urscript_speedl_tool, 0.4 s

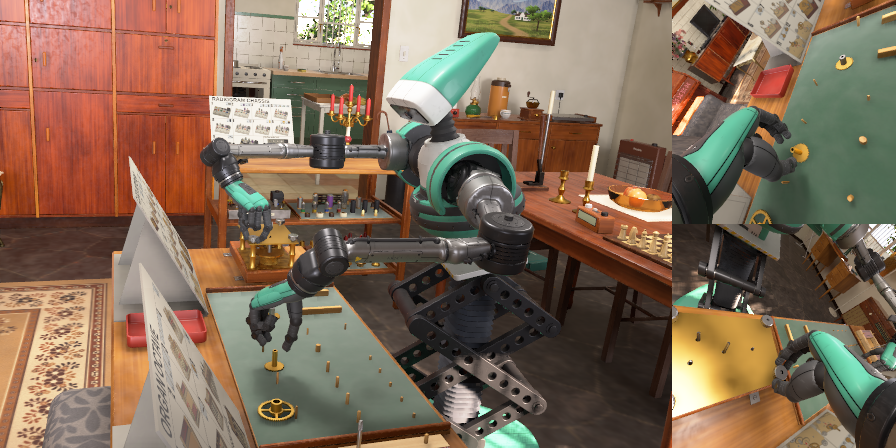R -165 480 1525, 1 100 0, 93 -1 -38, 20, tips 15 28 125, 24 63 126, 7 64 126, -10 40 66, -21 39 60. L -68 532 1075, 0 100 0, 88 0 -47, 30, tips 15 -24 124, 24 -69 125, 6 -69 125, -10 -40 66, -22 -39 60. Base. Camera 595, 2 27 96, 100 -8 0

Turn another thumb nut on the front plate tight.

speedl(in_tool([0.000, 0.000, 0.001, 0.00, 0.00, 0.76]), a=5) # right
rq_move(249) # right
set_thumb([0.004, 0.040, -0.013]) # right
set_index([-0.003, -0.010, -0.005]) # right
set_middle([-0.002, -0.010, -0.007]) # right
set_ring([0.000, 0.000, -0.008]) # right
set_little([0.002, 0.000, -0.008]) # right
speedl(in_tool([0.000, 0.000, 0.000, 0.00, 0.00, 0.00]), a=5) # left
rq_move(175) # left
set_thumb([0.000, 0.000, 0.000]) # left
set_index([0.000, 0.000, 0.000]) # left
set_middle([0.000, 0.000, 0.000]) # left
set_ring([0.000, 0.000, 0.000]) # left
set_little([0.000, 0.000, 0.000]) # left
set_base([0.000, 0.000, 0.000])
